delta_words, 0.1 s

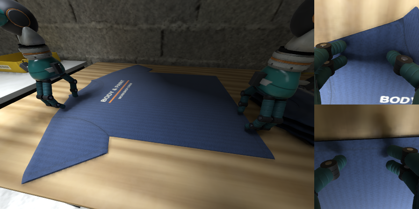R 271 221 226, 0 100 0, -15 0 -99, 54, tips 0 -36 145, 12 35 146, -12 35 146. L -340 226 325, 0 100 -1, 16 1 99, 54, tips 0 36 146, 12 -35 147, -12 -35 147. Base. Head 5 38. Camera 254, 0 61 79, 100 0 0

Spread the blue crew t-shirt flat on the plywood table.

R left 1 down 7 open 1t500500500i500500500m500500500 L down 4 tipaway 0 close 1t500499500i500499500m500500500 E499500
